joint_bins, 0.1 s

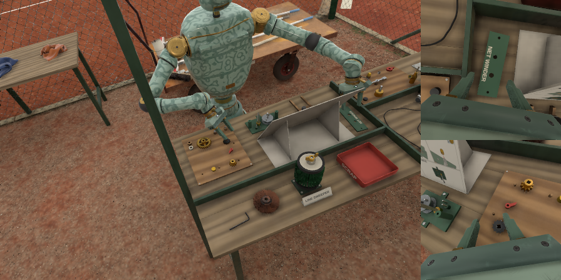R joints 45 53 -53 125 -157 76 7, 485 -174 57, 52 34 -78, 55 -84 -1, 52. L joints 65 46 -45 62 -145 93 -33, 626 438 52, 30 -6 -95, -18 -98 0, 71. Torso joints 320. Base. Camera 1354 -483 1025, -66 16 -73, 39 91 -15

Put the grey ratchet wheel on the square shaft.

125 128 128 128 122 128 134 120 128 128 128 128 128 128 128 165 128 128 128 128
